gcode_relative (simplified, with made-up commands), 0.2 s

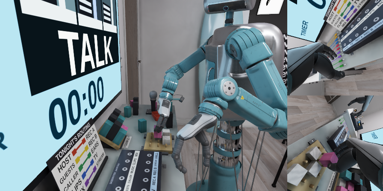R 382 184 98, 36 0 -93, -2 100 0, 30, tips 15 23 124, 21 68 125, 4 68 125. L 266 541 165, -14 32 -94, -92 -40 0, 58, tips 15 -10 124, 21 -83 125, 4 -84 125. Base. Camera 344 987 482, 13 -95 -27, -99 -13 -1

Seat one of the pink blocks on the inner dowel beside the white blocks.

T1 G91 G1 X-0.2 Y-0.1 Z-1.0 A0.0 B0.0 C0.0 S15.1
